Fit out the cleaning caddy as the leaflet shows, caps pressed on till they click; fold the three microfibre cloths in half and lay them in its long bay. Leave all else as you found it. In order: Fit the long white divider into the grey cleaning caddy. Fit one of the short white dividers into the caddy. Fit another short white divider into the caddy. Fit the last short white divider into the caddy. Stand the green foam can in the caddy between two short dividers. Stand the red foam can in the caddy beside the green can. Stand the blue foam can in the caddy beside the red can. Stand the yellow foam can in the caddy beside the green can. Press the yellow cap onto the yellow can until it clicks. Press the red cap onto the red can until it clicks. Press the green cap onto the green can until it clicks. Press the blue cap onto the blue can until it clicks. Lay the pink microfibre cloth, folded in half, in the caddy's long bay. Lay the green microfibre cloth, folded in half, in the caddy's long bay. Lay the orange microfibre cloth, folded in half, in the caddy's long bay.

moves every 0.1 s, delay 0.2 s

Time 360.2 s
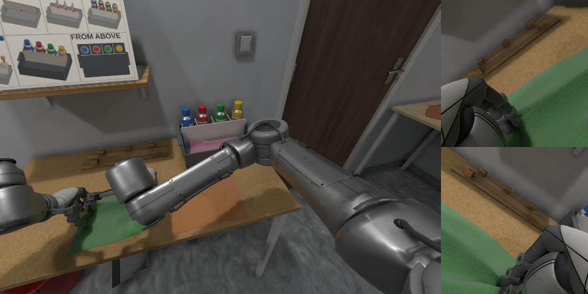C538 R440620338495600500477499597000t518544633i526555636m506559633r489551632e533568343 L395628327502600501523501403045t514479634i524418635m506418635r489418632e349533246 E485538

Rt504532483
Rt504532483 Lt499504500
Rt504532483
Rt504532483
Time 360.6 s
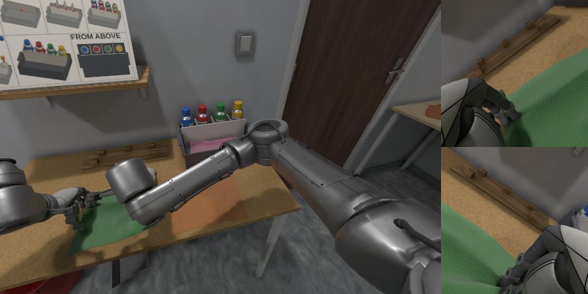C538 R440620338495600500477499597000t518544633i526555636m506559633r489551632e533568343 L395628327502600501523501403069t512492634i525407635m506407635r488406632e349533246 E485538

Rt504532483
Rt504532483
Rt504532483
Rt504532483
Rt504532483 L501501499
Rt504532483 L502504499500500499500
Rt504532483 L503506498
Rt504532483 L502505498
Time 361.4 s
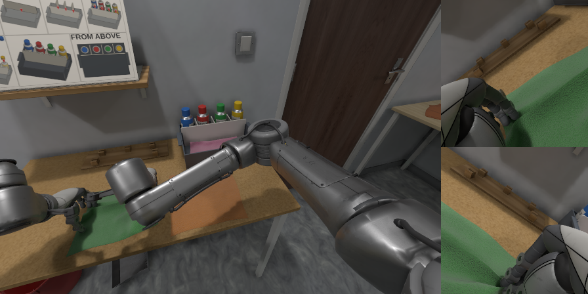C538 R440620338495600500477499597000t518544633i526555636m506559633r489551632e533568343 L395629327503600501523501403069t512492634i525407635m506407635r488406632e349533246 E485538

Rt504532483 L502504498
Rt504532483 L502504498
Rt504532483 L502504498
Rt504532483
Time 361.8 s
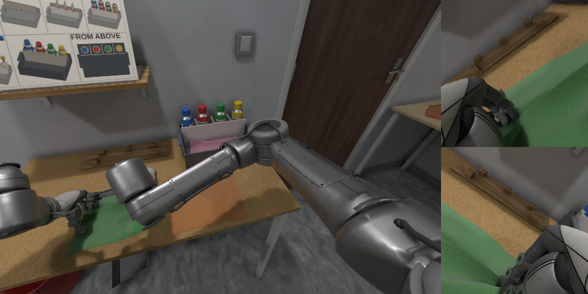C538 R440620338495600500477499597000t518544633i526555636m506559633r489551632e533568343 L395631327503600502523501403069t512492634i525407635m506406635r488406632e349535246 E485538

R501499500499500500500t504532483 L501504498
Rt504532483
Rt504532483 Li501500501
Rt504532483
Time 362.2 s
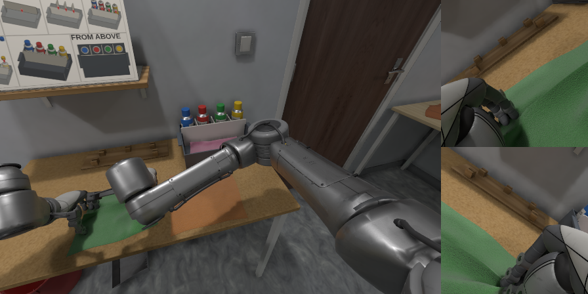C538 R440620338495600499477500597000t518544633i526555636m506559633r489551632e533568343 L395631327503600502523501403069t512492634i525407635m506406635r488406632e349535247 E485538

Rt504532483
Rt504532483 Lt500501499
Rt504532483 Lt500499500i499499500r500501500
Rt504532483 Lt500494500i499501500m500502501r500505500
Rt504532483 Lt500492500i499503499m500503500
Rt504532483 Lt500493500
Rt504532483 Lt500494500i500501500m500503500r500502500
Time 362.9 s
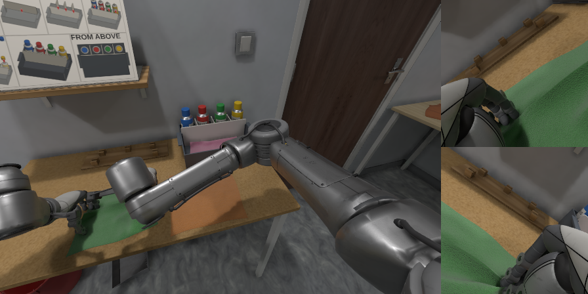C538 R440620338495600499477500597000t518544633i526555636m506559633r489551632e533568343 L395631327503600502523501403069t512491634i525407636m506406635r489409632e348535247 E485538

Rt504532483 Lt500495500r500502500
Rt504532483 Lt500494500i500501500m500504500
Rt504532483 L501503499t501483499i500507500m500508500
Rt504532483 L501502499t502469496i499515499m500512500
Rt504532483 L501501499t504459491i499520498m500515499r500501500
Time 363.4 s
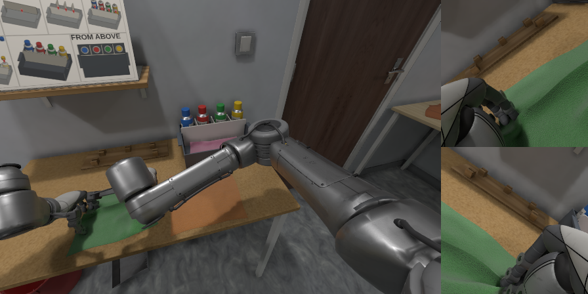C538 R440620338495600499477500597000t518544633i526555636m506559633r489551632e533568343 L395631327503600501523501403066t512490634i524410635m506405635r489412632e349535247 E485538

Rt504532483 Lt503465490i499520496m500518498r500504500
Rt504532483 Lt501478492i499517496m500519498r500508500
Rt504532483 Lt499488496i500513497m500517498r500510500
Rt504532483 L501499499500500500500t495524509i502492503m500496502r500501500
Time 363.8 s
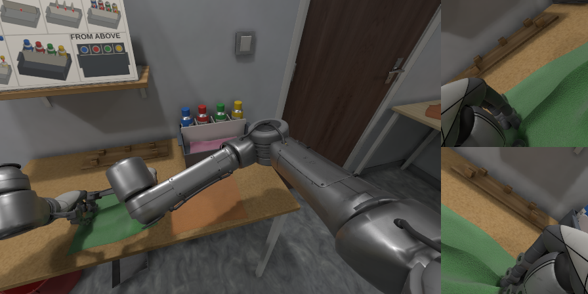C538 R440620338495600499477500597000t518544633i526555636m506559633r489551632e533568343 L395631326503600502523501403008t519450626i523431633m506420634r489414632e349535246 E485538

Rt504532483 L501498500t496522510m500494503r500501500
Rt504532483 Lt497516508m500496503r500503500
Rt504532483 Lt500502502m500503501r500506500
Rt504532483 Lt501497501m500504501r500506500
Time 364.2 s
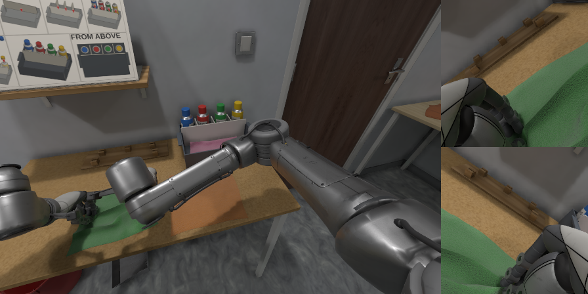C538 R440620338495600499477500597000t518544633i526555636m506559633r489551632e533568343 L395631326503600502523501403022t516465633i525427635m506425634r489419632e349535246 E485538

Rt504532483 Lt501495500m500505500r500506500
Rt504532483 Li500499500m500505500r500506500
Rt504532483 Lt501494499m500506499r500506500
Rt504532483 Lt501496500m500506500r500506500
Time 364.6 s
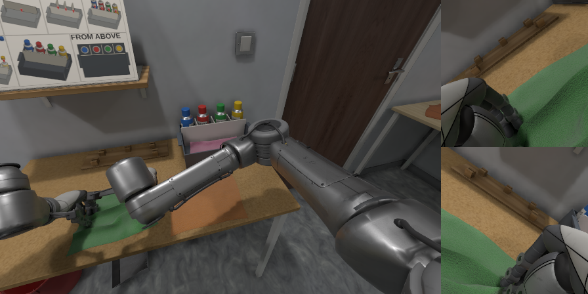C538 R440620338495600499477500597000t518544633i526555636m506559633r489551632e533568343 L395631327503600502523501403018t517461635i525426635m506428636r489429632e349535246 E485538

Rt504532483 Lt501496500m500501500r500506500
Rt504532483 L501502498i500499500r500506500
Rt504532483 Lt501496500r500506500
Rt504532483 Lt501496500r500506500
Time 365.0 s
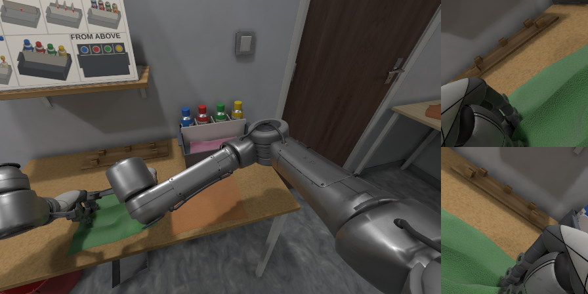C538 R440620338495600499477500597000t518544633i526555636m506559633r489551632e533568343 L395631327503600502523501403014t517457635i525425635m507430636r489435632e349535246 E485538

Rt504532483 L501501499t501496500r500506499
Rt504532483 Lt501494500r500506499
Rt504532483 L501502500t501487495i499506499m500505498r500491500
Rt504532483 Lt503473488i498514497m500509497
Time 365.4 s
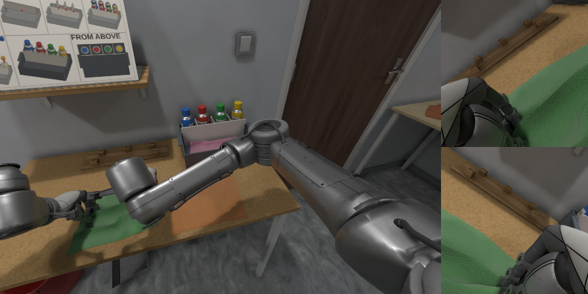C538 R440620338495600499477500597000t518544633i526555636m506559633r489551632e533568343 L395631327503600502523501403013t517455635i525424635m507429636r489443631e349535246 E485538

Rt504532483 L501501500t505463479i498521494m499513495r500491500
Rt504532483 Lt503472483
Rt504532483 Lt503474484
Rt504532483 Lt503474484
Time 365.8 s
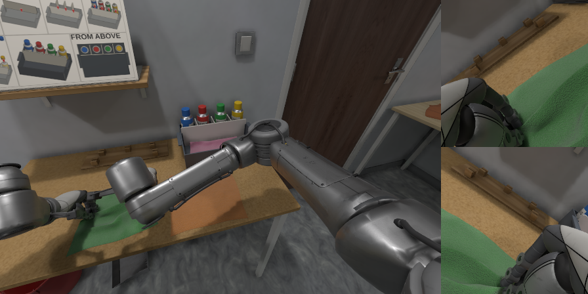C538 R440620338495600499477500597000t518544633i526555636m506559633r489551632e533568343 L395631327503600502523501403000t520443631i525428635m506434634r489434631e349535246 E485538

Rt504532483 Lt503475484
Rt504532483 L501500499t503475484
Rt504532483 L501499499t503475484
Rt504532483 L501497499t501484490i498516496m501506498
Rt504532483 L501496499501500500500t498503499i499512499m501504500r500501500
Rt504532483 L501495500t496521503i500505500m501498501r500498500
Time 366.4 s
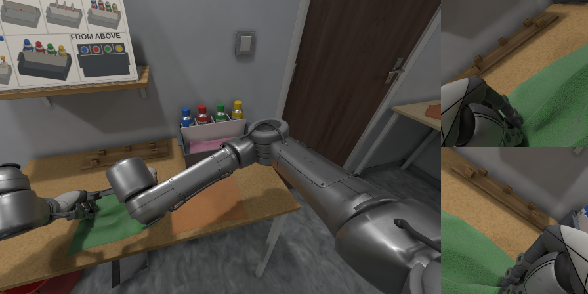C538 R440620338495600499477500597000t518544633i526555636m506559633r489551632e533568343 L395631326503600502523501403000t520443631i525428635m506435634r489434631e349535246 E485538

Rt504532483 L501495500501500501500i500506500m500500501r500502500
Rt504532483 L501496499501500501500t496521502i500500501m500496501r500498500
Rt504532483 L502498498501500500500t498513501i500495501m500494501r500495500
Rt504532483 L502499498501500500500t498510500i500491500m500491500r500491500
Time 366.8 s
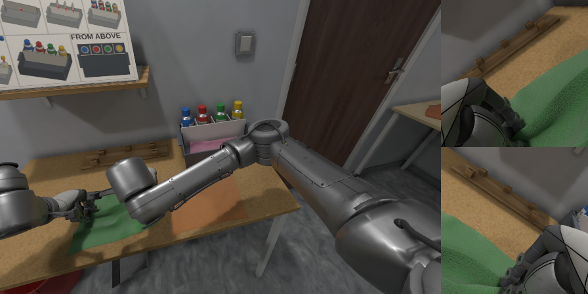C538 R440620338495600499477500597000t518544633i526555636m506559633r489551632e533568343 L395629326503600503523503403016t516466634i525434636m506434635r489433631e348534245 E485538

Rt504532483 L501500499502500501500t499508500i500489500m500490500r500489500
Rt504532483 L501502499t499508500i500489500m500490500r500490500
Rt504532483 L502504499t499506500
Rt504532483 L502504499
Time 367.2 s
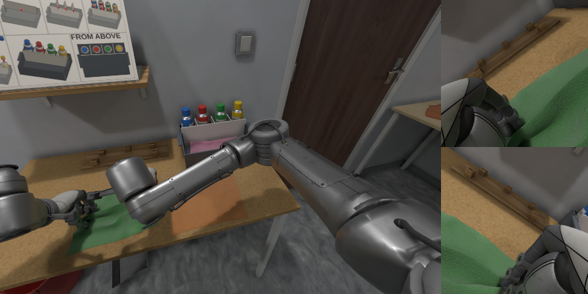C538 R440620338495600499477500597000t518544633i526555636m506559633r489551632e533568343 L395630326502600505523505403039t514477634i525421636m507421635r489421631e348535245 E485538

Rt504532483 L501503499
Rt504532483 L501503499
Rt504532483
Rt504532483 Lt500502501
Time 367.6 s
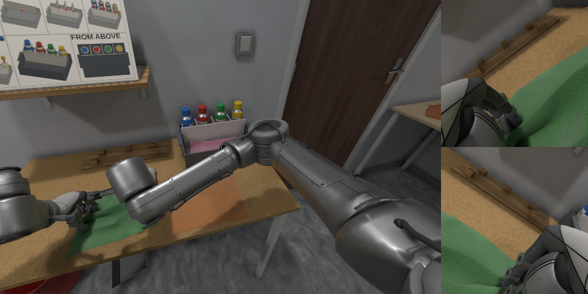C538 R440620338495600499477500597000t518544633i526555636m506559633r489551632e533568343 L395631326502600505523504403042t514478634i525419636m507419635r489419631e348536246 E485538

Rt504532483 L501503499t499503501
Rt504532483
Rt504532483
Rt504532483
Rt504532483 Lt499504501
Rt504532483
Rt504532483 Lt499504500
Rt504532483 Lt500501500i500502500m500502500r500501500
Rt504532483 L501503499t500498500m500501500r500505500
Rt504532483 L501502500t501491499i500505499m500503499r500506500
Rt504532483 L500501501t502480496i499510498m500505499r500505500
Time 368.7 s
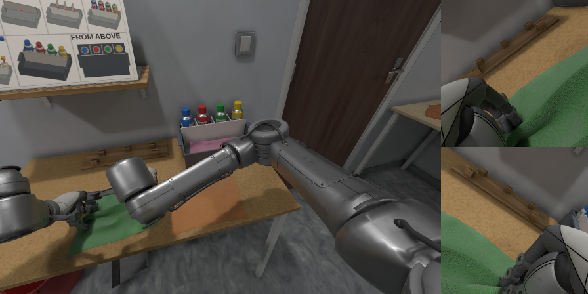C538 R440620338495600499477500597000t518544633i526555636m506559633r489551632e533568343 L395631326502600505523504403041t514478634i525421636m507420635r489420631e348535246 E485538

Rt504532483 Lt502474493i499513497m500507498r500503500
Rt504532483 L500501502t503471490i499515496m500509498r500503500
Rt504532483 Lt501481493i499512497m500509498r500504500
Rt504532483 L501499500t497517506i501493503m500499502r500502500
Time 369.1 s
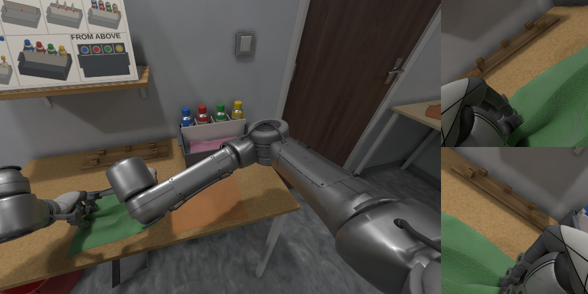C538 R440620338495600499477500597000t518544633i526555636m506559633r489551632e533568343 L395631327502600505523504403012t518457630i524432633m507426634r489425631e348536246 E485538

Rt504532483 L501500500t496520507i501491503m500499502r500504500
Rt504532483 L501502501m500501502r500504500
Rt504532483 L501503501m500503501r500505500
Rt504532483 Lm500503501r500505500
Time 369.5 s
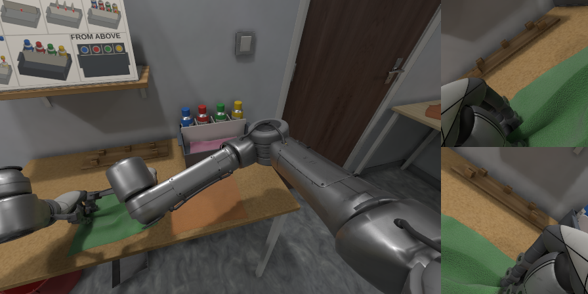C538 R440620338495600499477500597000t518544633i526555636m506559633r489551632e533568343 L395631328502600506523505403017t517462632i524428635m507430634r489430631e348536246 E485538

Rt504532483 L501503499m500504501r500505500
Rt504532483 L500503499m500504500r500504500
Rt504532483 L500503499m500505500r500504500
Rt504532483 L501503499t500494499i500505499m500502499r500499500
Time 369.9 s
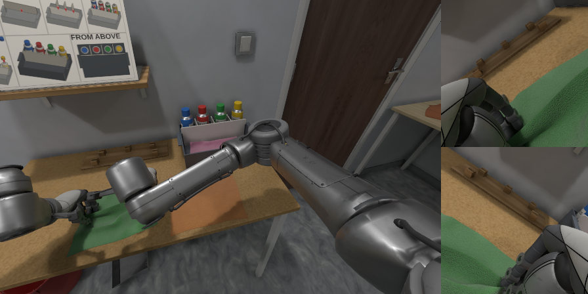C538 R440620338495600499477500597000t518544633i526555636m506559633r489551632e533568343 L395631329502600506523505403019t516465633i525426635m506434635r489436631e348536247 E485538

Rt504532483 L500503499t502480493i499513496m500506497
Rt504532483 L500503499t504467486i498520493m500510495
Rt504532483 Lt503470486i498516494r500500501
Rt504532483 L502501499t501480490r500501500
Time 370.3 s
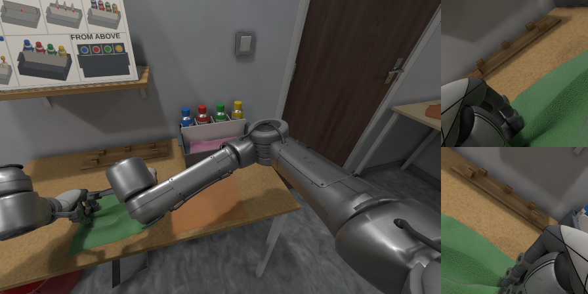C538 R440620338495600499477500597000t518544633i526555636m506559633r489551632e533568343 L395631329502600505523505403003t518455630i524435633m506438633r489436631e348536247 E485538

Rt504532483 L502501499t501480490i499513496m499508498r500502500
Rt504532483 L502502499t501480490
Rt504532483 Lt502479490i498515495m499509498r500502500
Rt504532483 Lt502478489m500510497r500502500
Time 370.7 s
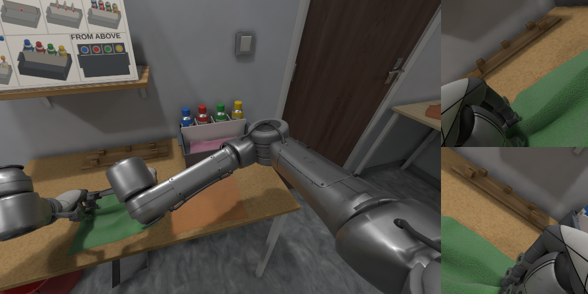C538 R440620338495600499477500597000t518544633i526555636m506559633r489551632e533568343 L395631329502600506523505403000t519452629i525436633m506440633r489437632e348536247 E485538

Rt504532483 Lt502477489i498515494r500502500
Rt504532483 Lt502477489i499516494r500502500
Rt504532483 Lt502477489m499510497r500502500
Rt504532483 Lt502477488i498517493
Rt504532483 Lt502476488m499511496
Rt504532483 Lt502476488r500501500
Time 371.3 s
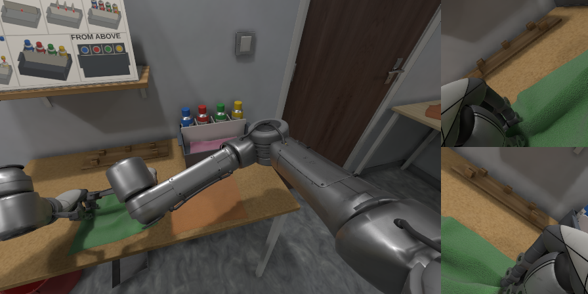C538 R440620338495600499477500597000t518544633i526555636m506559633r489551632e533568343 L395631329502600506523505403000t519451630i525436634m506440634r489441632e349536247 E485538

Rt504532483 Lt502477488
Rt504532483 Lt502476487i497517493m500511496r500501500
Rt504532483 Lt502476487
Rt504532483 Lt502476487i498518493
Rt504532483 Lt502476487
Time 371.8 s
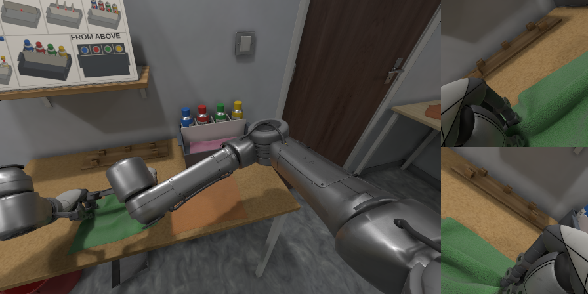C538 R440620338495600499477500597000t518544633i526555636m506559633r489551632e533568343 L395631329502600506523505403000t519451630i523436634m506441634r489442632e349536247 E485538

Rt504532483 Lt502476487
Rt504532483 Lt502476487r500501500
Rt504532484 Lt502476487
Rt503528487i494480490m500496498r500502500 L502503498499500499500t502476487m499511496
R501499500t501515495i497490495m500498500r500505500 L502501498t502476487
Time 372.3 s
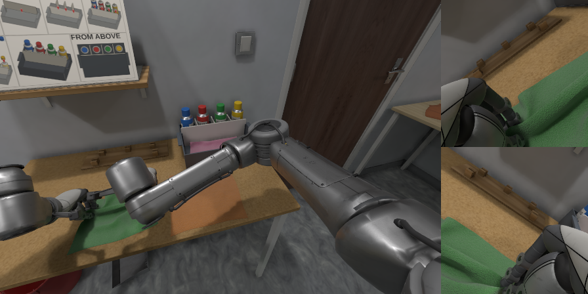C538 R440620338495600499477500597000t518544633i526555636m506559633r489551632e533568343 L395631329502600506523505403000t519451630i525437634m506441634r489443632e349536247 E485538

R501499501t499498501i499504499m500503502r500511501 L501499497t502476487
Rt499495502i499505499m500500502r500508500 L501497497499500499500t502475487i497517493m500511495
R501499500t498492502i498506499m500502501r500508500 L501495498t502475487
R501499501t499495501i499504499m500500501r500502499 L501492499499499499500t502475487m501511495r500501500
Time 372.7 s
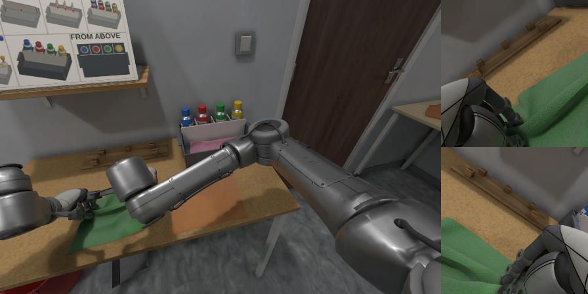C538 R440620338495600499477500597001t517543634i525559635m506562635r489560632e533568343 L395631329503600505523504403000t519451630i525437634m505442635r489443632e349536246 E485538

R501499501500500499500t499496500i500504500m500503500r500504500 L501491500t502475487i496518493
R501499501t500500499i500500501m500501500r500501500 L501492500t502475487
R501499501t500497500i500503501m500503500r500504500 L501494499t503474486m499512494r500501500
R501499501t500499500i500499500m500501500r500501500 L501496499t503474486i497519492
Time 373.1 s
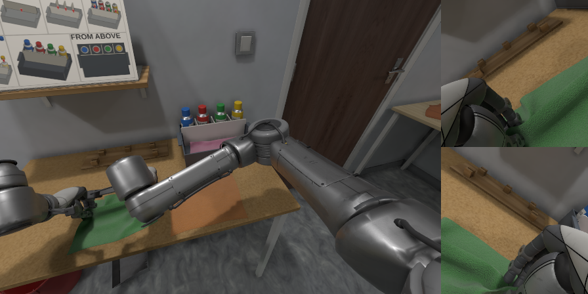C538 R440620339496600499477500597010t516537634i525564635m506563636r489564631e533568343 L395628329503600504524503403000t519450631i525437635m507442635r489444632e349534245 E485538

R501500501t499496500i500503500m500504500r500504500 L501498500499501499500t503474486r500501500
R501500501t500500499i500501500m500500499r500499500 Lt503474486
Rt500497500i500504500m500503500r500503500 L501499499500500500500t503474486
R501499500t500499500i500501500m500501500r500501500 Lt503474486
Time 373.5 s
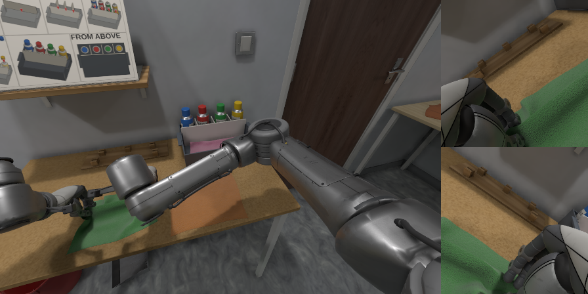C538 R440620340496600499477500597014t516535634i525566636m506566635r489566631e533568343 L395627329504600503523502403000t519450631i525437635m508443635r489445632e349533245 E485538

R501499500t499496500i500504500m500504500r500504500 Lt503474486
R501499501501500499500t499494500i500506500m500506500r500506500 Lt503474486
Rt499491500i500509500m500509500r500509500 Lt503474486
R501499499500500500500t498489500i500511500m500511500r500511500 Lt503474486
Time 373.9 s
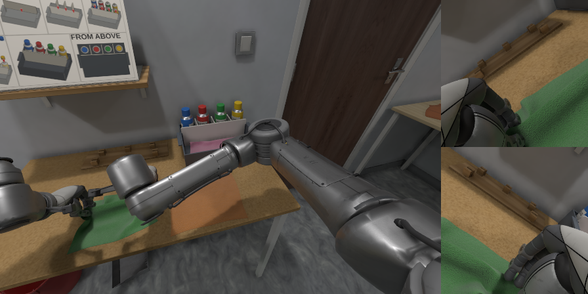C538 R440620340497600500477500597022t515532634i525570636m506570635r489570631e533567343 L395627328504600503523502403000t519450631i525437635m508442635r489445632e349533245 E485538

Rt498489500i500511500m500511500r500511500 Lt503474486
Rt498489500i500511500m500511500r500511500 Lt503474486
Rt498489500i500511500m500511500r500511500 Lt503474486
Rt498490500i500510500m500510500r500510500 Lt503474486
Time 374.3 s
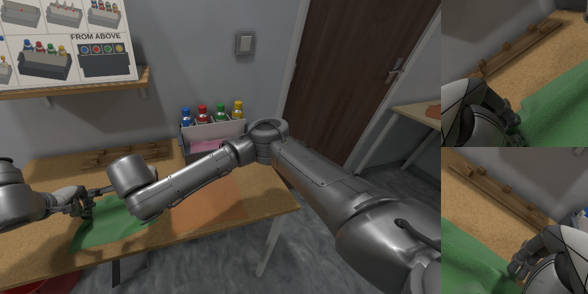C538 R440620340497600499477500597049t513519634i525583636m507583635r489584631e533567343 L395627328504600503523502403000t519450631i525437635m508442635r489445632e349533245 E485538

Rm500507500r500507500 Lt503474486
Lt503474485m498512494
Lt503474485
Lt503474485
